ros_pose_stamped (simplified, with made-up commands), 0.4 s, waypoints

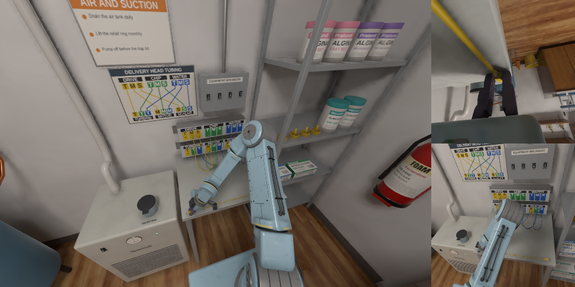R 426 169 15, -1 54 -84, -100 -2 0, 13. Camera 24 159 736, 77 -23 -59, -29 -96 0
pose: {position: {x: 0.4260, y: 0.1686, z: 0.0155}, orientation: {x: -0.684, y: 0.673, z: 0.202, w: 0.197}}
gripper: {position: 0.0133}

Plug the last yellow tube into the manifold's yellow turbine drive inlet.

pose: {position: {x: 0.4663, y: 0.1578, z: 0.1305}, orientation: {x: -0.524, y: 0.818, z: 0.132, w: 0.194}}
gripper: {position: 0.0005}
